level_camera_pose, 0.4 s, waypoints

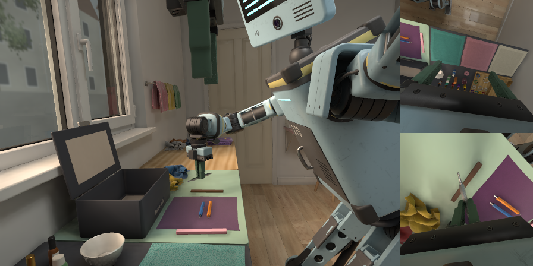R -13 308 952, 1 100 0, 66 0 -75, 9. L 11 -35 319, 0 100 0, -13 0 -99, 110. Base. Camera 389, -1 14 99, 100 5 0
R497577488501600500566500425009 L503491330500600500487500401110 B500500500

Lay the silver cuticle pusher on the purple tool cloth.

R499580461501600500592499462000
